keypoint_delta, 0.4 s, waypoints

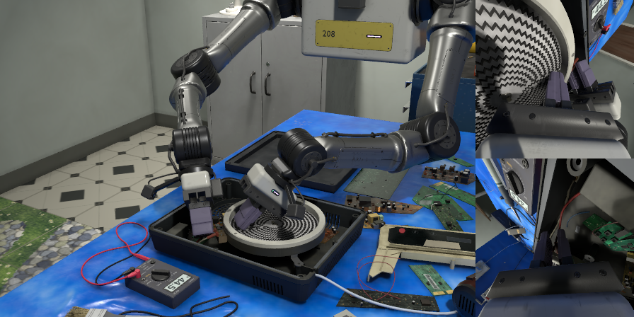R -81 504 881, 12 77 -63, 0 63 77, 13. L -5 493 898, -66 74 -13, -72 -68 -14, 0. Camera 566, -1 38 93, 100 3 0

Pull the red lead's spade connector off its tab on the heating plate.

R500501501500508510500491490 L499511501499499499506504501
